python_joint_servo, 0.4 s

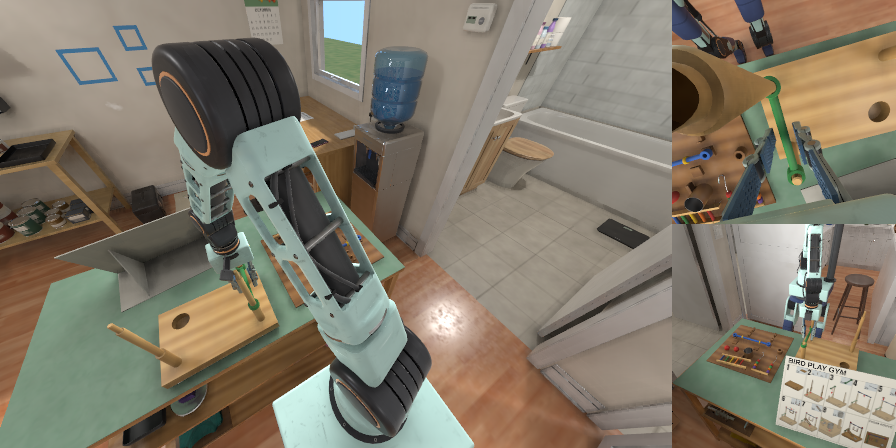R joints -18 29 3 116 -2 34 -159, 440 152 138, 1 1 -100, -1 100 1, 32. Torso joints 412. Base. Camera -9 94 751, 61 -36 -70, -50 -87 0
arm.servo_j([-0.309, 0.508, 0.049, 2.022, -0.027, 0.601, -2.782])
arm.gripper.move(0.032)
torso.move(0.412)
base.move(0.000, 0.000, 0.000)

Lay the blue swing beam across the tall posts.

arm.servo_j([-0.298, 0.449, 0.055, 2.017, -0.025, 0.665, -2.779])
